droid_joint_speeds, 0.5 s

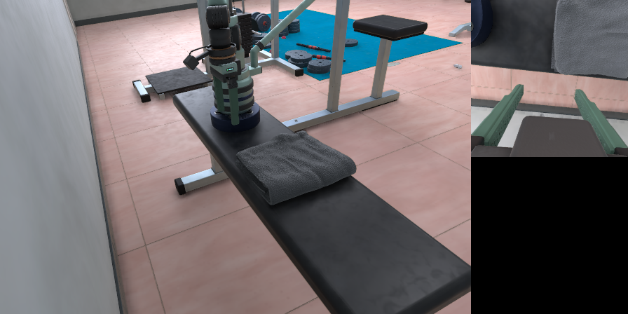R joints 32 -11 137 55 -117, 232 -145 620, 0 0 -100, 100 -8 0, 80. Camera 911 -482 989, -74 38 -56, 50 86 -8

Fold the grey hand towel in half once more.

done
